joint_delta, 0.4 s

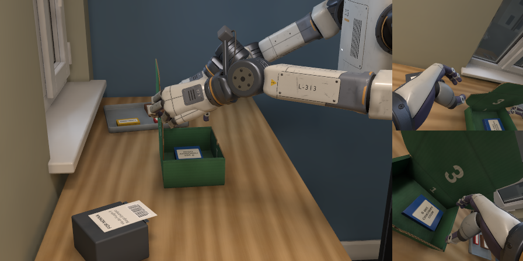R joints 54 26 -65 111 19 -100 55, 551 -87 119, 7 -24 -97, 100 7 6, 86, tips 15 -4 125, 24 97 126, 6 97 125, -10 40 66, -22 39 59. L joints 65 72 -68 108 75 -27 76, 607 245 251, 23 -79 -57, -96 -29 0, 34, tips 15 -22 124, 24 -71 126, 6 -71 125, -10 -40 66, -22 -39 59. Torso joints 739. Base. Camera 620 1270 579, -6 -94 -35, -100 7 0

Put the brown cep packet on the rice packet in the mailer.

R456680578560589615436499t500501500i500499500m500501500r500500500l500500500 L498500499500497502502500t500501500m500500500r500500500l500500500 T502 B500500500
